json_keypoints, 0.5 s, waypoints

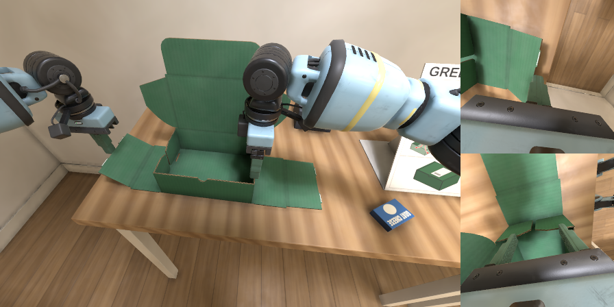R 504 -57 950, 0 0 -100, -99 12 0, 84. L 560 332 921, 0 -6 -100, 13 99 -6, 0. Base. Head 1 47. Camera 195 2 1302, 68 1 -74, 1 -100 0
{"right": {"points": [503.9, -56.3, 1070.0, 555.9, -63.0, 950.3, 452.9, -50.1, 949.8]}, "left": {"points": [560.2, 339.1, 1040.5, 561.7, 342.1, 920.1, 559.1, 322.3, 921.3]}, "base": [0.0, 0.0, 0.000], "head": [0.010, 0.828]}

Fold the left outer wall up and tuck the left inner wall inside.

{"right": {"points": [504.2, -56.1, 1057.0, 556.5, -62.8, 937.2, 452.8, -49.7, 936.8]}, "left": {"points": [550.2, 340.6, 1019.4, 567.5, 303.9, 906.0, 565.0, 285.5, 913.4]}, "base": [0.0, -0.1, 0.000], "head": [0.012, 0.829]}
